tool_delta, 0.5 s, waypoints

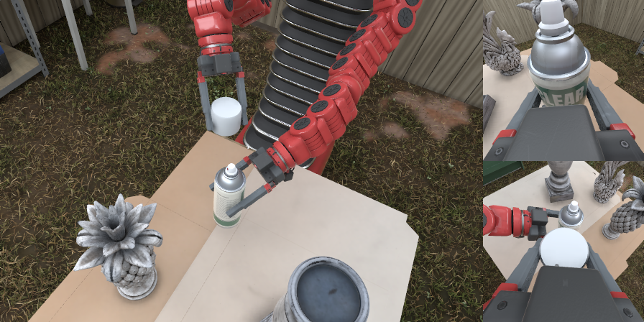R 14 547 527, 19 73 -66, -96 -1 -29, 64. L 15 673 416, -78 40 -48, -52 0 85, 65. Camera 1544, 6 79 61, 100 -8 0

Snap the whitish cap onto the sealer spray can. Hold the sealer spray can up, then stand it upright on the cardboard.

R598515543498501503490 L502500500500500500490
